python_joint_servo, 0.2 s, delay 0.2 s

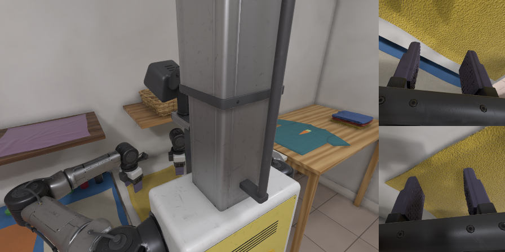R joints 86 35 -85 113 85 -92 9, 476 -114 65, 5 1 -100, -92 38 -5, 54. L joints 88 36 -88 113 86 -90 9, 476 113 66, 6 -2 -100, -93 -37 -5, 54. Torso joints 342. Base. Camera -271 234 664, 79 -44 -41, -50 -86 -4
right.servo_j([1.493, 0.618, -1.483, 1.965, 1.479, -1.608, 0.158])
right.gripper.move(0.054)
left.servo_j([1.541, 0.620, -1.539, 1.964, 1.502, -1.563, 0.156])
left.gripper.move(0.054)
torso.move(0.342)
base.move(0.000, 0.000, 0.000)

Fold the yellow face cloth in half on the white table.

right.servo_j([1.489, 0.515, -1.489, 1.631, 1.521, -1.621, -0.339])
right.gripper.move(0.047)
left.servo_j([1.530, 0.522, -1.546, 1.633, 1.554, -1.579, -0.350])
left.gripper.move(0.047)
torso.move(0.341)
